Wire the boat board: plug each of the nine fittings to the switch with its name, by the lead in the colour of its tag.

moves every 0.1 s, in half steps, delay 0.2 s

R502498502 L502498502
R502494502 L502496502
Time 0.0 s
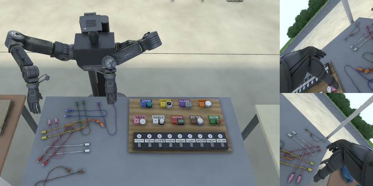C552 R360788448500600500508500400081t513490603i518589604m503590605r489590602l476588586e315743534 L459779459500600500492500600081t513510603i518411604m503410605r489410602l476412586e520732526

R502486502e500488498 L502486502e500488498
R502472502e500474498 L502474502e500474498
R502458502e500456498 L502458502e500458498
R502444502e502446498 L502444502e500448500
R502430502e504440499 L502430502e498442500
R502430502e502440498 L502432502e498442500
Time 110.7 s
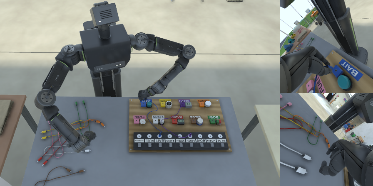C552 R427836416513599504506495600013t514521591i514557591m506536562r492534555l482533550e379754434 L510834494505600504598496478003t511474606i514455606m505463555r492465549l482466545e577765536

R488494489496488497500
R495496497
hold
hold
hold
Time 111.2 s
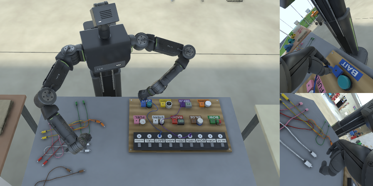C552 R423834411517598502491500600013t514521591i514557591m506536562r492534555l482533550e381750433 L510834494505600504598496478003t511474606i514455606m505463555r492465549l482466545e577765536

R499512514492498498500 L500508502493500505500
R498526528484494497500e485490505 L501516504488500510500
R498546540482492496500e482500506 L501526506485500511500
R497560542482492496500e484518507 L501528506486500509500
R497570536e490538508 L499528504
R499570526e499550506 L500524502
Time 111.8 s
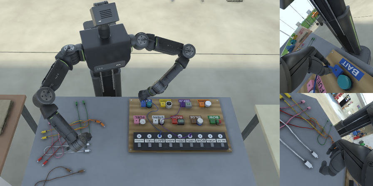C552 R423838413518598496489506599013t514521591i514557591m506536562r492534555l482533550e379749434 L510836494501600499598498479003t511474606i514455606m505463555r492465549l482466545e577764538

R498564518e507548504 L500522500
R499554512e512538502 L500518502
R498542508 L500516502
R499532506 L498514502
R499524504
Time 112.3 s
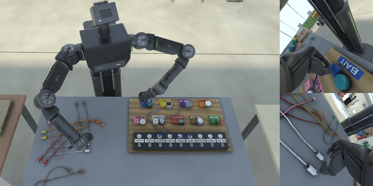C552 R423851418519598492487510599013t514521591i514557591m506536562r492534555l482533550e378757435 L510841494499600495598500479003t511474606i514455606m505463555r492465549l482466545e576765539

R500518502 L500508502t503486497i502510497m500500501
R500514502e501520504 Lt503485496i502511496
R500510502e497520505 Lt503484495i502512495m500500499r500499499l500499499
Lt503482495i501514495
Ri500500501 Lt503482494i502515494m500500498r500499498
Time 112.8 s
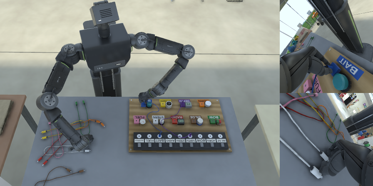C552 R423856419519598492487510599013t514521591i514557591m506536562r492534555l482533550e380761435 L510842494499600495598500479003t511475606i515455606m505463556r492465549l482466545e576766539

L498502502t504481495i503516494l500500499
Lm500500498
Lt504482495
Ri500501502
hold
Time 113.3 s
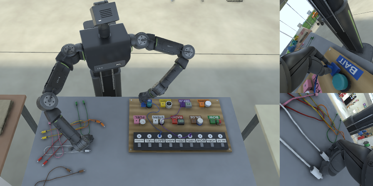C552 R423857419519598492487510599012t514522591i514557591m506536562r492534555l482533550e379762436 L510842495499600495598500479002t509473605i513455606m505462554r492464547l481465543e576766539

hold
R498504500i499502502
hold
L498504502
L498506502
Ri499502503 L498510502
Ri499503503 L498512502
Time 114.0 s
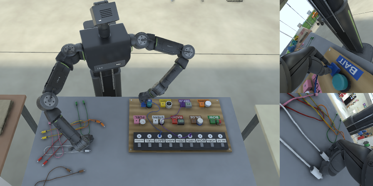C552 R423857419519598492487510599012t514522591i514557591m506536562r492534555l482533550e379762436 L510842495499600495598500479002t509474606i514455606m505462553r492464547l481465543e576766539

L498514502
L498514502
L498514502
hold
hold
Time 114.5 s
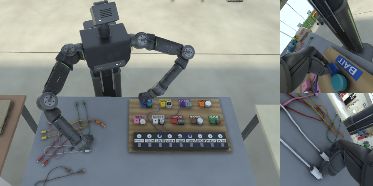C552 R423856419519598492487510599012t514522591i514557591m506536562r492534555l482533550e379762436 L510844495499600495598500479002t509474606i514455606m505462552r492464547l481465543e576767539

Ri499504502
hold
hold
Ri499504503 L500514500t505479493i503517493
L498516500i503518493
Lt505478493
L498516500t506478493
Ri499505503
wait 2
L500504500
L500496500t506479494i503515494
L500494500
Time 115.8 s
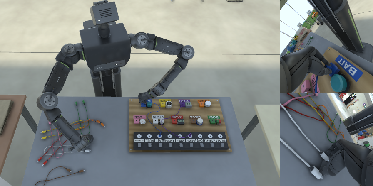C552 R423856419519598492487510599012t514522591i514557591m506536562r492534555l482533550e380762436 L510844495499600495598500479002t508474605i514457605m505462552r492464547l481465543e576767538

Ri499505503
Ri499505503 Lt505480494i503515494
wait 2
Rt500505500i500496501 Lt505483495i502512495m500500501
Lt504492497i500502499m500501504r500500502l501501503
Ri500495500 Lt504502499i499488501m500502507r500503505l501502504
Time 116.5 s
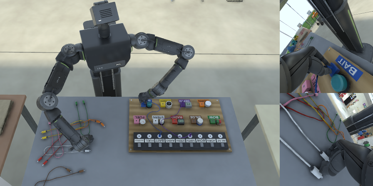C552 R423856419519598492487510599013t514522591i514557591m506536562r492534555l482533550e379762436 L510843495499600495598500479002t509474606i514456606m505462552r492464547l481465543e576767539

Ri500495500 Lt504506499i499484500m500500506r500502505
Lt503507499i499486498m500500505r500501503
Rt500501500i500496501 Li500492499m500500504r500500502l500500501
Rt500502500i500496501 Lt500502500i500499500m500500504r500500502l500500501
Rt500499500 Lm500499505l500500501
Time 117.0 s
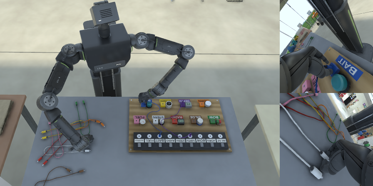C552 R423857419519598493487510599005t514526591i515551591m506536562r492534555l482533550e379762436 L510843495499600495598500479013t512478604i513443606m505463559r492466552l482467547e576767539

Rt500500499i500499500 Lm500499504r500500502l500500501
Rt501503498i501498499m500500499r500500498l500500499 Lm500499503r500500502l500500501
Rt501506497i501496498m500500497l500500498 Ll501500501
Rr500500497 Ll501500501
R496496501t501507497i501495498m500500497l501500498 Ll501500501
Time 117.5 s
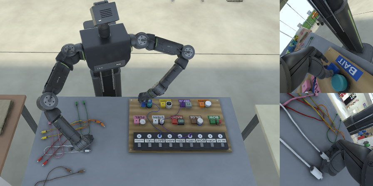C552 R423857419519598492487510599004t514526590i515549591m506536562r492533555l482533550e379762436 L510843495499600495598500479016t513480604i513441606m505463565r492466555l482467548e576767539

R490486500t501506498m500500497r500500498l501501498 Ll500500501
R478466495i501494498r500500498 Lm500500499
R467438493498502500500t500503499i500496499m500500497r500500498l500500498
R451408490495512493500t500502500i500498500r500500498l500500498 Lm500500498
R435382486488528479500i500497499r500501498e384430547
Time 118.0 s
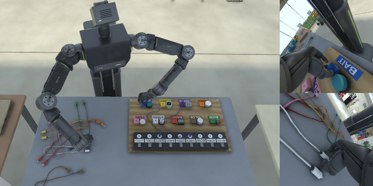C552 R422855419519598492487511599002t515528590i516549591m506537557r492534552l483534547e378761436 L510843495499600495598500479016t513480604i513441606m505463565r492466556l482467550e576767539

R424366484483546466500t500503499m500501499e352430581 Lm500501499
R417358485480560457500t501504498i501496497m500501499l500501499e342438610 Lm500501499
R417356487479570453500t501505497i501495497m500501498r499501499
R419358487480574451500t501506497r499501498l500501499
R425362486480578451500i501494497
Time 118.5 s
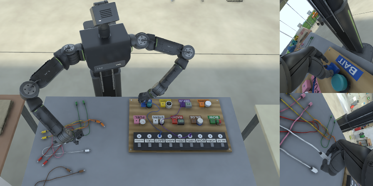C552 R410833415530593480509519598003t514527590i516548591m506537555r492534549l482534545e355748446 L510843495499600495598500479015t513480604i513442606m505463563r492466556l482467550e576766539

R427364487482580451500l500500499
R431366486486580452500t501506498m500500499r500501499
R433364488490580451500
R435362486492580449500
R435360486495580448500
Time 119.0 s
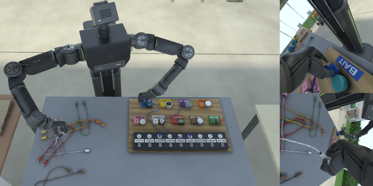C552 R396806411539577450562518576003t515528590i516548591m506538553r491535547l482535543e332746476 L510843495499600495598500479015t513480604i513442606m505463562r492466556l482467550e576767539

R437354487495580446500
R437350487497578444500
R441344488498576442500
R443338488498572442500
R447338489498566442500
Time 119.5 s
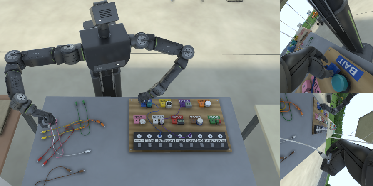C552 R383778407529563428594493532003t515528590i516548591m506538553r491536547l482535543e326748499 L510843495499600495598500479015t513480604i513442606m505463562r492466556l482467550e576767539

R451338490495560444500
R457346493495554446500
R462356494494546452500
R470366496493538458500
R474376497491532463500
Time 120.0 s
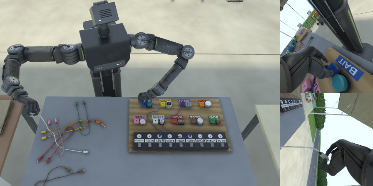C552 R373750404517555418592461493003t515528590i516548591m506538553r491536547l482535543e325748510 L510843495499600495598500479015t513480604i513442606m505463562r492466556l482467550e576767539

R478386495492528468500
R482392496492524472500
R486396499493522476500
R488398499492520478500
R489400502492516480500
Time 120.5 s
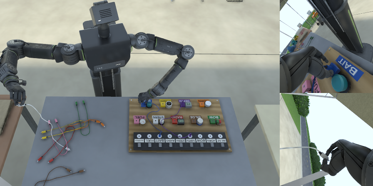C552 R367723402509548413572437473003t515528590i516548591m506538553r491536547l482535543e325740513 L510843495499600495598500479015t513480604i513442606m505463562r492466556l482467550e576767539

R491400502492514482500
R493400503493512484500
R496400501
R495400503
R497406504
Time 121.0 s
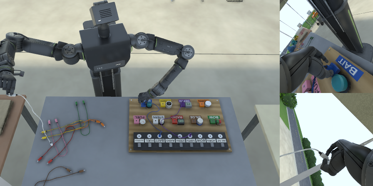C552 R364703402505543410560427468003t515528590i516548591m506538553r491536547l482535543e327727514 L510843495499600495598500479015t513480604i513442606m505463562r492466556l482467550e576767539

R497418504
R497436504
R499454504
R499472504
R499484504
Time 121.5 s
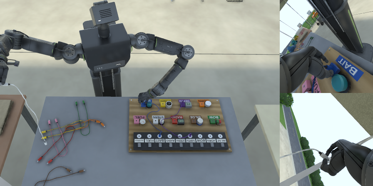C552 R363686402504543410558425467003t515528590i516548591m506538552r491536547l482535543e329721510 L510843495499600495598500479015t513480604i513442606m505463562r492466556l482467550e576767539

hold
hold
hold
hold
hold
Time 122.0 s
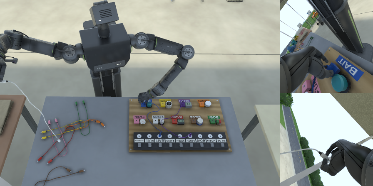C552 R363683402505542410558425468003t515528590i516548591m506538552r491536547l482535543e329720508 L510843495499600495598500479015t513480604i513442606m505463562r492466556l482467550e576767539

hold
R503498505 L502500500
hold
R503498505
L502500502
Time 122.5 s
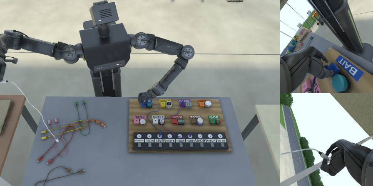C552 R363682402505542410558425468003t515528590i516548591m506538552r491536547l482535543e329720508 L510843495499600495598500479015t513480604i513442606m505463562r492466556l482467550e576767539

hold
hold
Rt501506498i500493496
hold
hold
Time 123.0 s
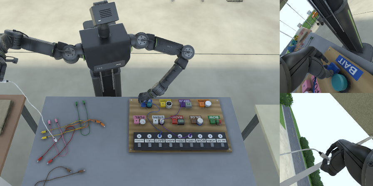C552 R363682402505542410558425468003t515528590i516548591m506538553r491536547l482535543e329720509 L510843495499600495598500479015t513480604i513442606m505463562r492466556l482467550e576767539

hold
hold
hold
hold
hold
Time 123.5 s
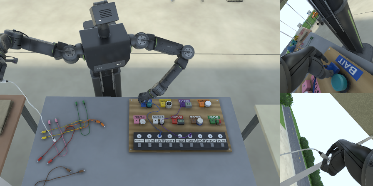C552 R363682402505542410558425468003t515527590i515548591m506538552r491536547l482535543e329720509 L510843495499600495598500479015t513480604i513442606m505463562r492466556l482467550e576767539

hold
hold
hold
hold
hold
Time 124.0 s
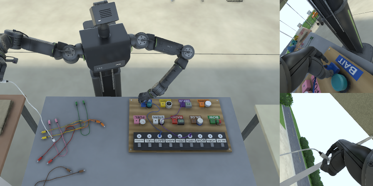C552 R363682402505542410558425468003t515527590i515548591m506538552r491536547l482535543e329720509 L510843495499600495598500479015t513480604i513442606m505463562r492466556l482467550e576767539

hold
hold
hold
hold
hold
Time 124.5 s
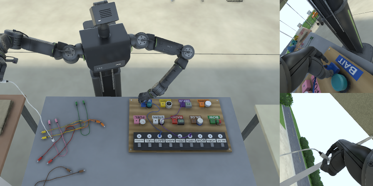C552 R363682402505542410558425468003t515527590i515548591m506538552r491536547l482535543e329720509 L510843495499600495598500479015t513480604i513442606m505463562r492466556l482467550e576767539

hold
hold
hold
R511498504
R523498505
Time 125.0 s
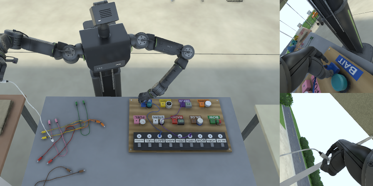C552 R363682402505542410558425468003t515527590i515548591m506538552r491536547l482535543e329720509 L510843495499600495598500479015t513480604i513442606m505463562r492466556l482467550e576767539

R536500505
R546502506e516456520
R552504505
R558508506t501505499i501494497
R562512505t501503499i501496498
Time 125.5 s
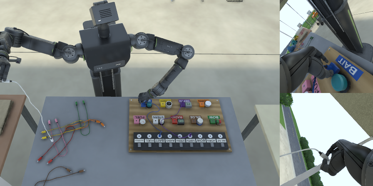C552 R368683402504542409558425468003t515527590i515548591m506538552r491536547l482535543e330716510 L510843495499600495598500479015t513480604i513442606m505463562r492466556l482467550e576767539

R564518505t500503500i500497499m500500502r500500501l500500501
R566524506t500503499r500499502
R568530506m500499503l501499502
R566536506e578412527
R564544505e574424516 L500498502
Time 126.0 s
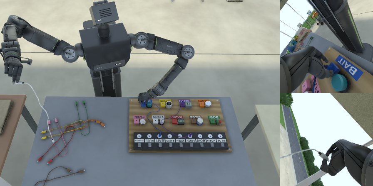C552 R379685403504542409558425468003t515527591i515548591m506538554r491536548l482535544e338702517 L510844495499600495598500479015t513480604i513442606m505463562r492466556l482467550e576766538

R560558506e553450503 L500488500
R554576507e528470492 L496476497
R546604514i501497498e504492482 L489452492
R541630521504500499500t501505498i501496498e485506472 L481428484
R534646532523494497500m500501499l500501499e474520478 L465408470
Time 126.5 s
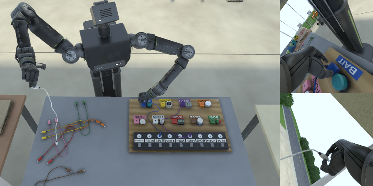C552 R392695404505542409558425468003t515527591i515548591m506537556r492535549l482534545e351687520 L510842495499600495598500479015t513480604i513442606m505463562r492466556l482467550e576766539

R531652539548486494500t501506497i501495497m500501498r500501499e468528485 L448396456
R529648547570480488500t501507497i501494497r500501498e465536491 L434396445
R528640551583476483500i501494496m500500498l500500499e462540484 L424400441
R530632553588474478500 L419408438
R530628551591476474500l500500499e447560458 L415416437
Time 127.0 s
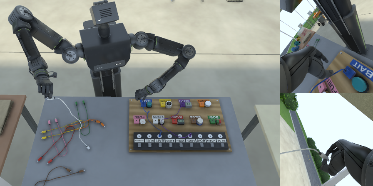C552 R400723409511558419558430457003t515527591i516548591m506538554r492536548l482535544e347691516 L503825488499600495598500479015t513480604i513442606m505463562r492466556l482467550e576764533

R532624552592478472500e442572443 L412424434
R532622552590482470500e442584435 L408428434500494500500
R532618552589486468500 L406434433503474496500
R534612554584490469500 L407440436506452491500
R534606552580494470500e469576434 L411446438511436488500
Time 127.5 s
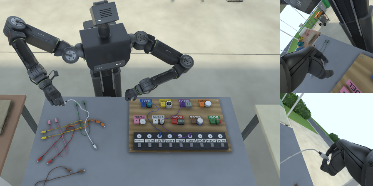C552 R407750421533589469557455431003t515527591i516548591m506537553r492536547l482535543e337703508 L487809475500600496598499479015t513480604i513442606m505463562r492466556l482467550e570767510

R536600553576498471500 L412450441515426487500
R538600551573502472500 L411452438521420488500e422456396
R540602553575506475500 L407454436528416492500e415440398
R543608556580510478500 L402456430539416500500
R548612561585516483500 L399458428545422511500
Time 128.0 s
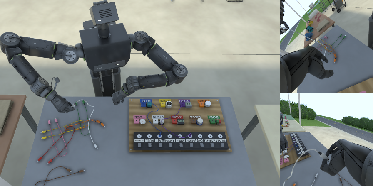C552 R414771432552583520553486417003t515527591i516548591m506537553r492536547l482535543e331717495 L469798462508600506598491518015t513480604i513442606m505463562r492466556l482467550e557763489

R550608562586518491500 L400464430546434532500
R553600560584516499500 L405472437542448554500
R549580551574512505500 L420482451530464570500e471592512
R543562540563510511500 L438492466517476575500
R533544527549510512500 L455500480504484568500
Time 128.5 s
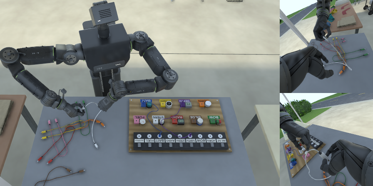C552 R423792444563555555546530417003t515527591i516548591m506537553r492536547l482535543e331730481 L449790449488593535580489559015t513480604i513442606m505463562r492466556l482467550e542760475

R523528517536508514500 L469506491496488556500
R515516507t500504499i501496498 L480510498494492538500
R511506504t500503499i501497498m500500501 L487510503
Rm500500502r500500501l501500501
Rr500500502
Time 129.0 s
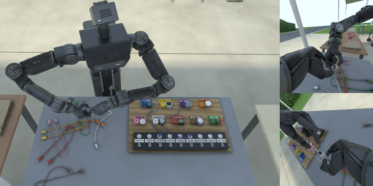C552 R430801450563539567539559429003t515527591i516548591m506537553r492536547l482535543e331754478 L438789444448577536572517568015t513480604i513442606m505463562r492466556l482467550e540777481

Rt500503499i500497499m500500502l500499502 Lt500499500
hold
hold
hold
hold
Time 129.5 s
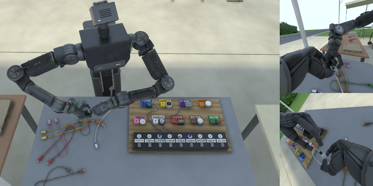C552 R430801450563539568538560430003t515527591i516548591m506537555r492536549l482534544e332757478 L437790444444576535570521568015t513481605i513442606m505463562r492466556l482467550e540779482

L504498503
hold
Lt500499500
hold
hold
